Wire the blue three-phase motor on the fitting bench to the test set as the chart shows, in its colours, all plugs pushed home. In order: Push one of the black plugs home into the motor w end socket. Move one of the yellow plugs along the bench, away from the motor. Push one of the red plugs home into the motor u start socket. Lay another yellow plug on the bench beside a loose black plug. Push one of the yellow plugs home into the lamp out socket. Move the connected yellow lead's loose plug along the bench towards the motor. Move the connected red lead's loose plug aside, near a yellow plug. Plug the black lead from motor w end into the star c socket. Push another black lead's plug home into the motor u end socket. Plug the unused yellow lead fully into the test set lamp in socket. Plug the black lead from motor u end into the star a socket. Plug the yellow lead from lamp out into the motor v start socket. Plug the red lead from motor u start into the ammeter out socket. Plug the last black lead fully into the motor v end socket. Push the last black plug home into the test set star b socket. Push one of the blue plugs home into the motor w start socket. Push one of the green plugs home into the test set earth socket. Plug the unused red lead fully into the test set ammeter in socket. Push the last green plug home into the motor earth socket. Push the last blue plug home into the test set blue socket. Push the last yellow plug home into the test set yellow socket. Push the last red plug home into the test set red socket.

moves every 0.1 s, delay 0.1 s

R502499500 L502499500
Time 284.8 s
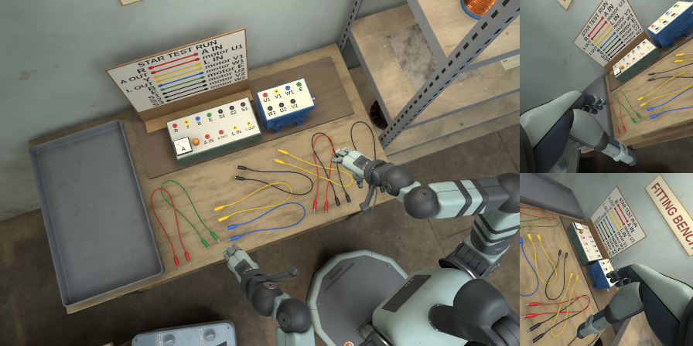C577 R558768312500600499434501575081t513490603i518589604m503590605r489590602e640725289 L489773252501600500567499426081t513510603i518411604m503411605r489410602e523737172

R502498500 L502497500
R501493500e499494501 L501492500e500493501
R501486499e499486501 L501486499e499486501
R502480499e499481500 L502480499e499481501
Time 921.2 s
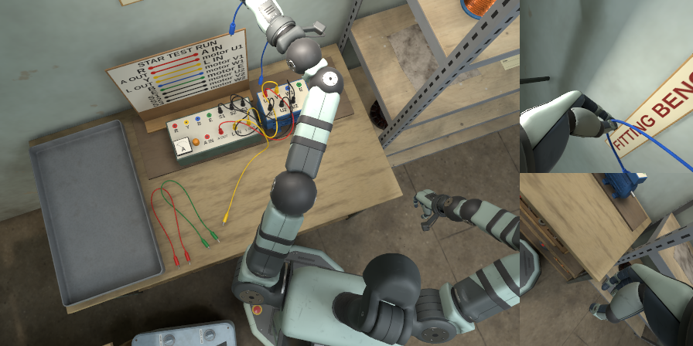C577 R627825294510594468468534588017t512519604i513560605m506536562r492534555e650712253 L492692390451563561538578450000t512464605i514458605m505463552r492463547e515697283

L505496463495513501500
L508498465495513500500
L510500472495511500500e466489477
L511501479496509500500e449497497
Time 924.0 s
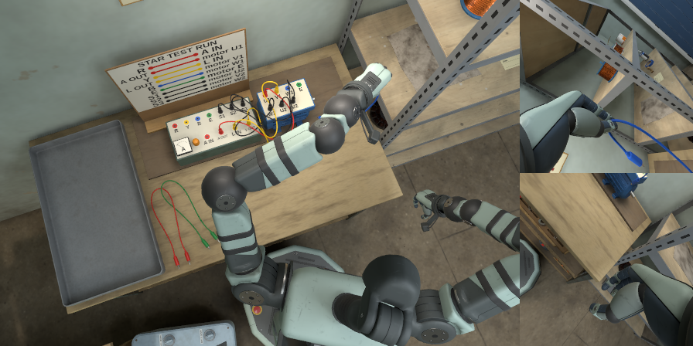C577 R627825294510594468468534589017t512519604i513560605m506536562r492534555e650712253 L567720353523591534437540434000t512464605i514458605m505463552r492463547e481698285

L517527505495513500500
L512526505496512500500
L508524503497510500500
L504517501497507500500
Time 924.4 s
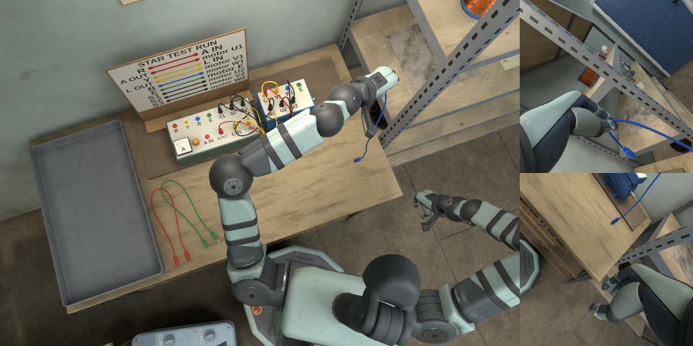C577 R627825294510594468468534589017t512519604i513560605m506536562r492534555e650712253 L575731355527593523425535444000t512464605i514458605m505463552r492463547e484704293

L501510500498505500500
L500504499
hold
L499500498
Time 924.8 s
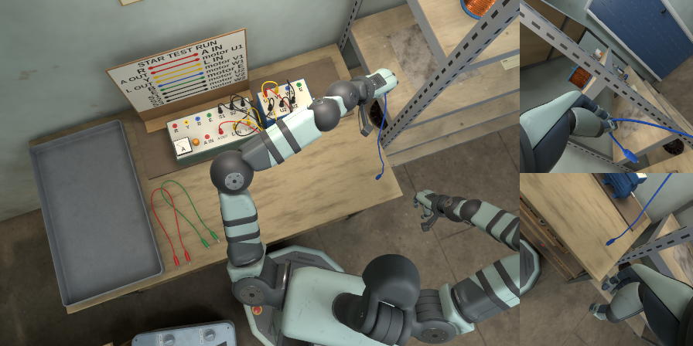C577 R627825294510594468468534589017t512519604i513560605m506536562r492534555e650712253 L576736356528594519422534448000t512464605i514458605m505463552r492463547e484707296

hold
hold
hold
hold
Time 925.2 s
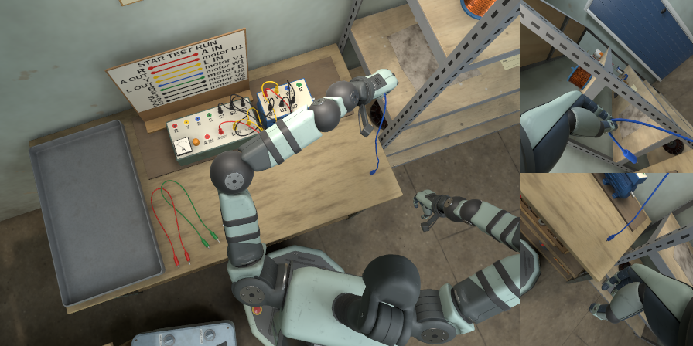C577 R627825294510594468468534589017t512519604i513560605m506536562r492534555e650712253 L576736355528594519422534448000t512464605i514458605m505463552r492463547e484707296

L499499499
hold
L500499499
hold
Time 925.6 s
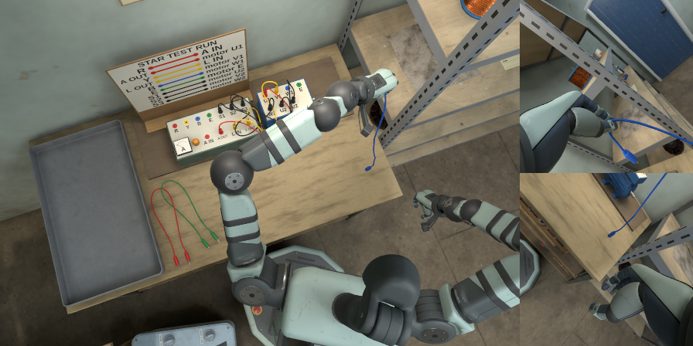C577 R627825294510594468468534589017t512519604i513560605m506536562r492534555e650712253 L576736356528594519422534448000t512464605i514458605m505463552r492463547e484707296

L499499499
hold
hold
hold
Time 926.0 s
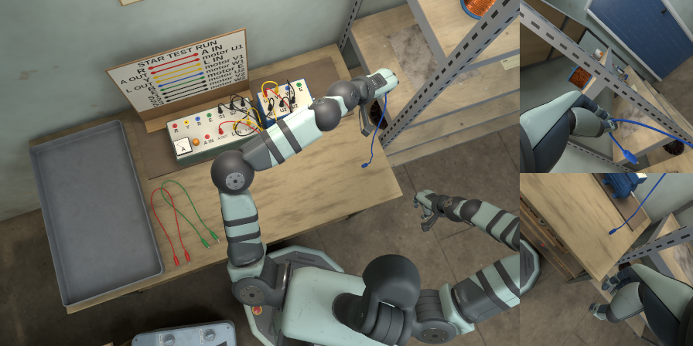C577 R627825294510594468468534589017t512519604i513560605m506536562r492534555e650712253 L576736356528594519422534448000t512464605i514458605m505463552r492463547e485707296

hold
hold
hold
hold
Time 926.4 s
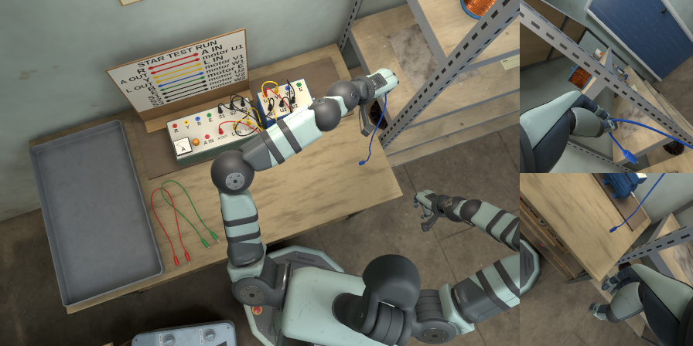C577 R627825294510594468468534589017t512519604i513560605m506536562r492534555e650712253 L576736356528594519422534448000t512464605i514458605m505463552r492463547e484707296

hold
hold
hold
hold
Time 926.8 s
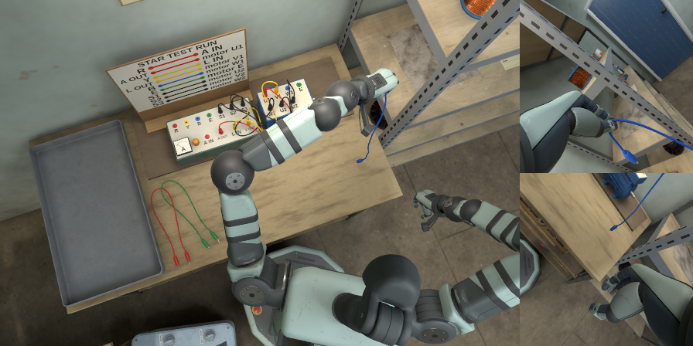C577 R627825294510594468468534589017t512519604i513560605m506536562r492534555e650712253 L576736356528594519422534448000t512464605i514458605m505463552r492463547e484707296

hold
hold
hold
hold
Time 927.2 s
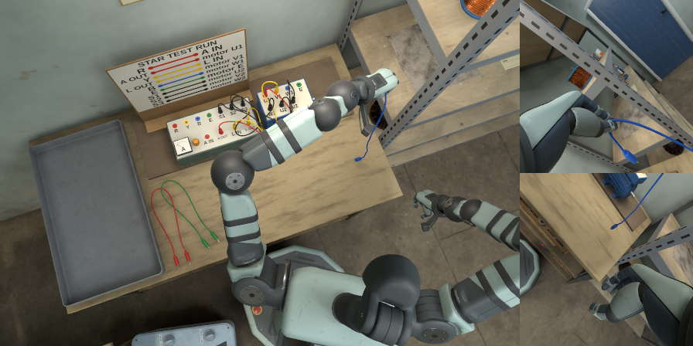C577 R627825294510594468468534589017t512519604i513560605m506536562r492534555e650712253 L576736356528594519422534448000t512464605i514458605m505463552r492463547e484707296

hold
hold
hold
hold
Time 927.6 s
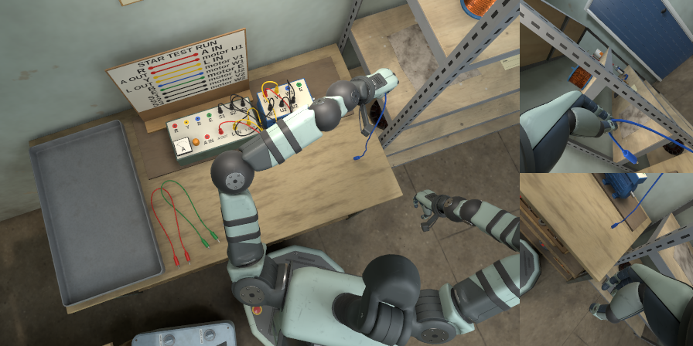C577 R627825294510594468468534589017t512519604i513560605m506536562r492534555e650712253 L576736356528594519422534448000t512464605i514458605m505463552r492463547e484707296

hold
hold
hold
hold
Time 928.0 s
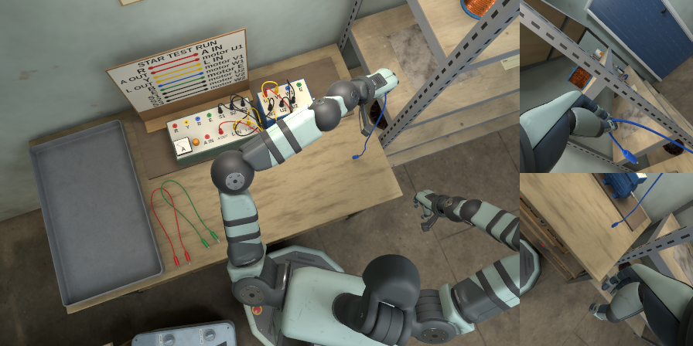C577 R627825294510594468468534589017t512519604i513560605m506536562r492534555e650712253 L576736356528594519422534448000t512464605i514458605m505463552r492463547e484707296

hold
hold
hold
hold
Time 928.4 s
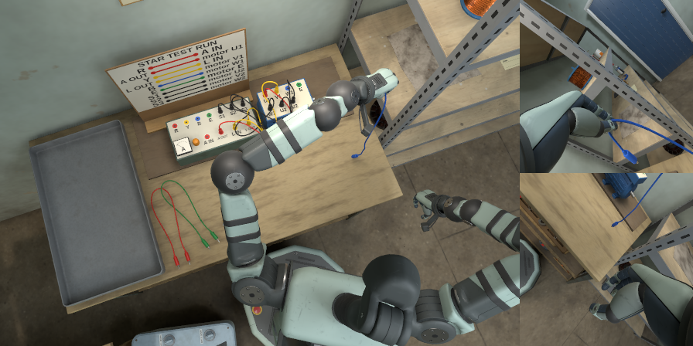C577 R627825294510594468468534589017t512519604i513560605m506536562r492534555e650712253 L576736356528594519422534448000t512464605i514458605m505463552r492463547e484707296

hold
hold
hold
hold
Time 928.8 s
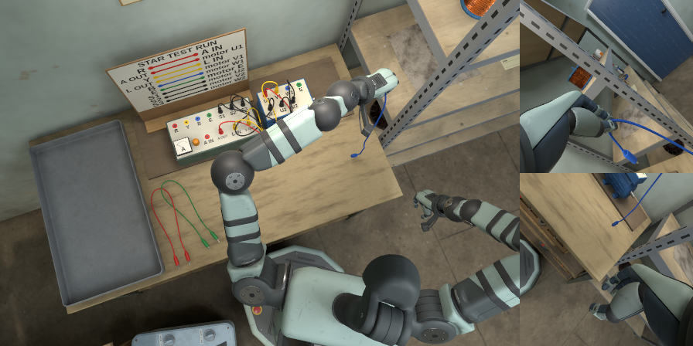C577 R627825294510594468468534589017t512519604i513560605m506536562r492534555e650712253 L576736356528594519422534448000t512464605i514458605m505463552r492463547e484707296

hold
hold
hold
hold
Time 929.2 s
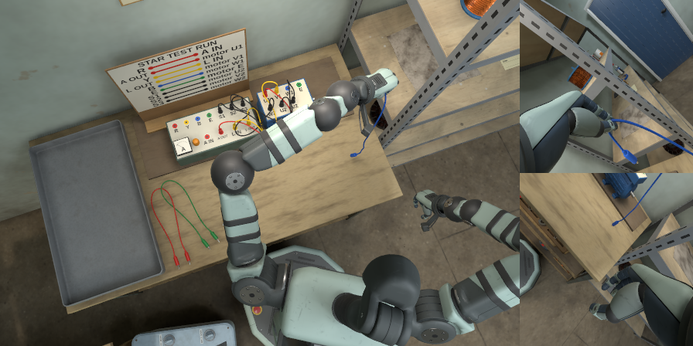C577 R627825294510594468468534589017t512519604i513560605m506536562r492534555e650712253 L576736356528594519422534448000t512464605i514458605m505463552r492463547e484707296

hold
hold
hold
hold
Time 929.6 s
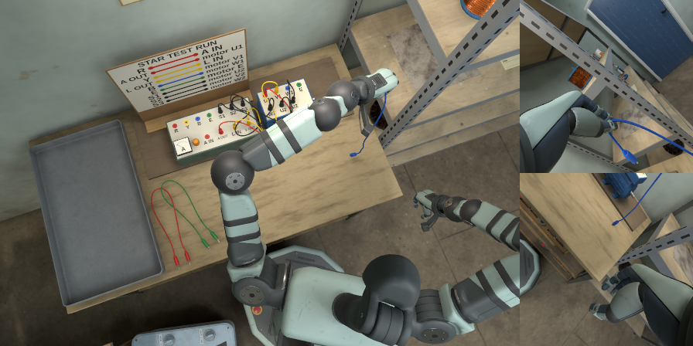C577 R627825294510594468468534589017t512519604i513560605m506536562r492534555e650712253 L576736356528594519422534448000t512464605i514458605m505463552r492463547e484707296

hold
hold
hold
L496506497499499501500
L494513495498498502500
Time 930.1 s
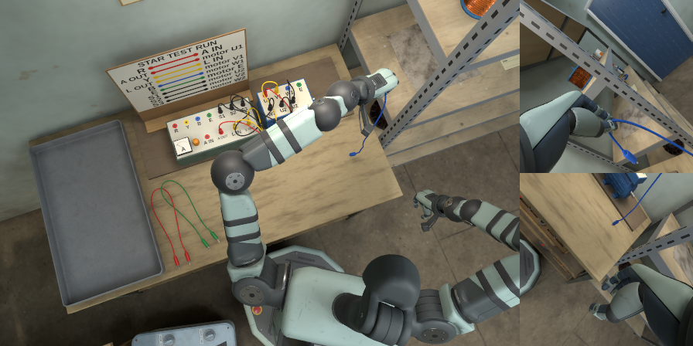C577 R627825294510594468468534589017t512519604i513560605m506536562r492534555e650712253 L576736356528594519422534448000t512464605i514458605m505463552r492463547e484707296

L489520493497496502500
L485524491495495503500
L482525489495495503500
L481525488495495503500
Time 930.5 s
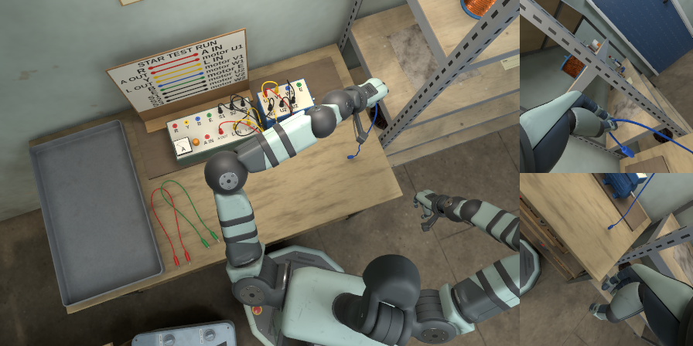C577 R627825294510594468468534589017t512519604i513560605m506536562r492534555e650712253 L571746353523596515424527441000t512464605i514458605m505463552r492463547e481708296

L479524488495495504500
L479523488495495504500
L480523487494495504500
L479522487494495504500
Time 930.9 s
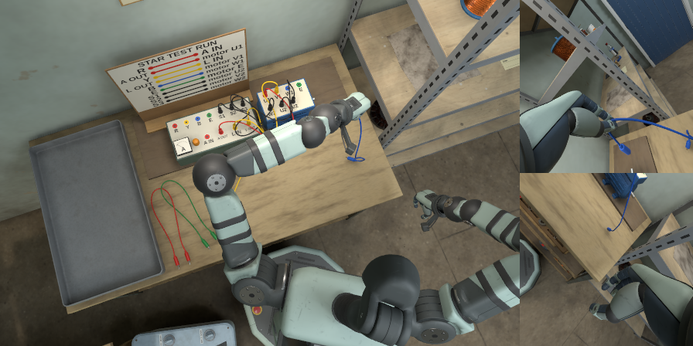C577 R627825294510594468468534589017t512519604i513560605m506536562r492534555e650712253 L562757347517598509427519434000t512464605i514458605m505463552r492463547e475710295

L479522487495495503500e487507501
L478522487495495503500e487508501
L478522488495495504500e489507500
L478522487495495504500
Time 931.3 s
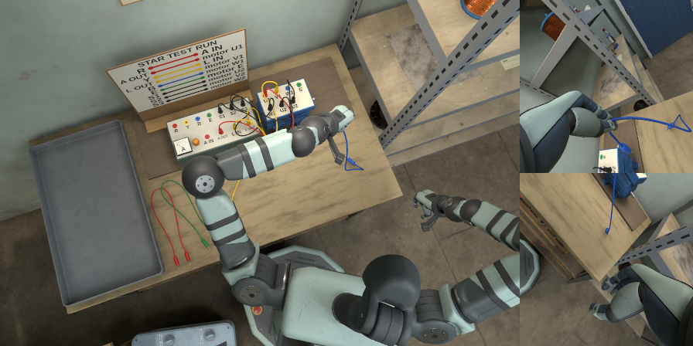C577 R627825294510594468468534589017t512519604i513560605m506536562r492534555e650712253 L553767342512599502432510427000t512464605i514458605m505463552r492463547e469712295

L479521486495495504500
L478520487495495504500
L478520487494495503500
L478521486494495504500
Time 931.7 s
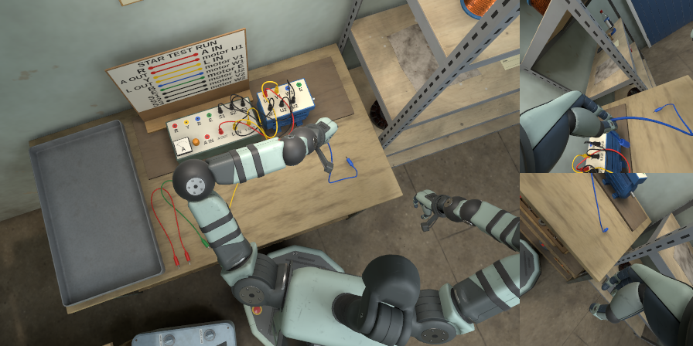C577 R627825294510594468468534589017t512519604i513560605m506536562r492534555e650712253 L543776336506600495438500422000t512464605i514458605m505463552r492463547e463714294

L478521486495495504500
L478521486495495504500
L478521486495495503500
L478521486495495503500
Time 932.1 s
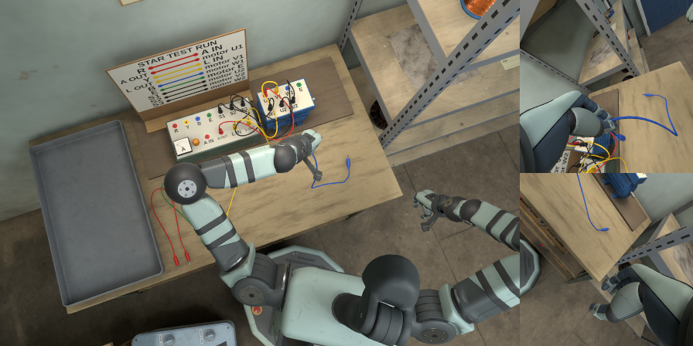C577 R627825294510594468468534589017t512519604i513560605m506536562r492534555e650712253 L534786330502599487444490418000t512464605i514458605m505463552r492463547e458717292

L478521486495495504500
L478520486495494504500
L478520486495495504500
L478521486495495504500
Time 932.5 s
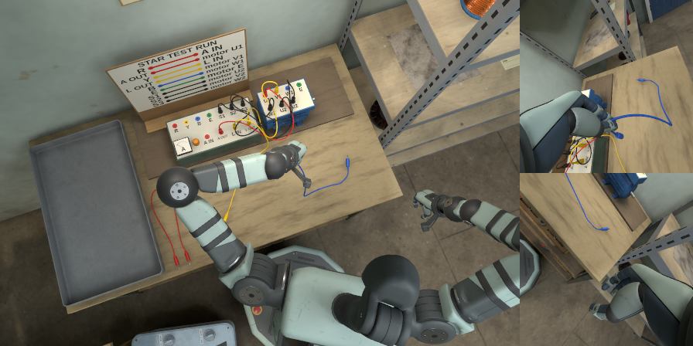C577 R626825294510594468468534589017t512519604i513560605m506536562r492534555e650712253 L524795324498598479452481414000t512464605i514458605m505463552r492463547e454720291

L478521485495495504500
L478520485495495503500e489514498
L478520485495495503500
L478520485495495504500
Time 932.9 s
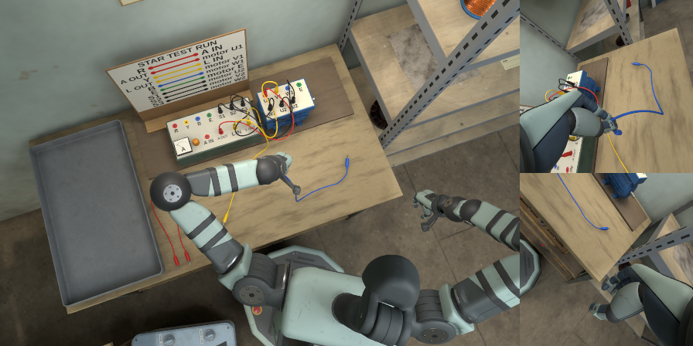C577 R627825294510594468468534589017t512519604i513560605m506536562r492534555e650712253 L514805318495596471460472413000t512464605i514458605m505463552r492463547e449725290

L479521485495495504500
L479521485494495504500
L479520485495495503500
L478520485495495503500
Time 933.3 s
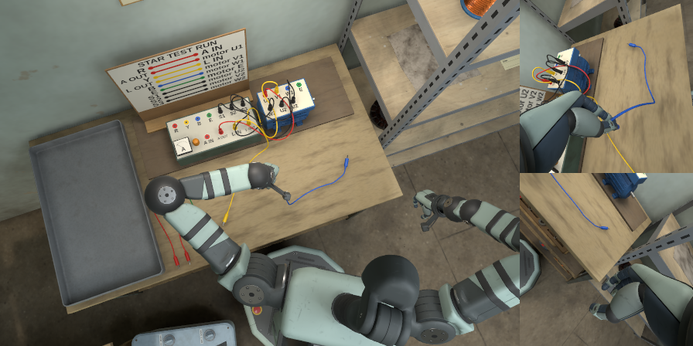C577 R626825294510594468468534589017t512519604i513560605m506536562r492534555e650712253 L505814311492593463468462413000t512464605i514458605m505463552r492463547e445730288

L478521484495495504500
L479520485495495504500
L481518485495495504500
L483516487496495503500
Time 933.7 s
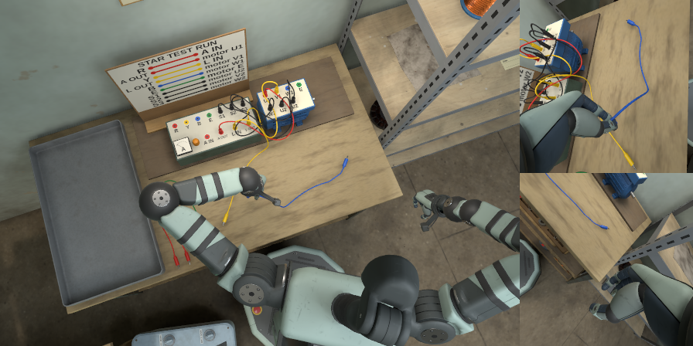C577 R626825294510594468468534589017t512519604i513560605m506536562r492534555e650712253 L495823305490589455477454414000t511464605i514458605m505463552r492463547e440735286

L487513489497497502500
L491509492498498502500
L495504495
hold
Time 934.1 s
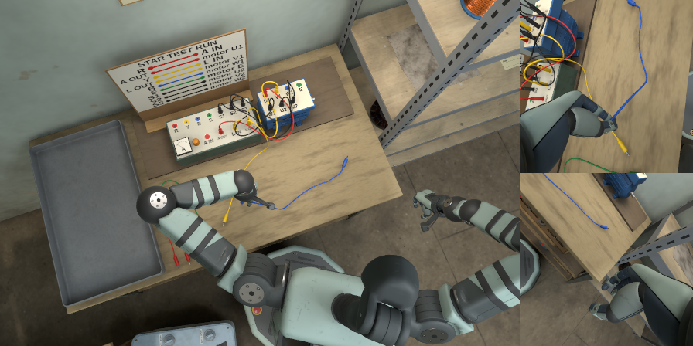C577 R626825294510594468468534589017t512519604i513560605m506536562r492534555e650712253 L490828300490587451483450415000t511464605i514458605m505463552r492463547e438739284

hold
hold
hold
hold
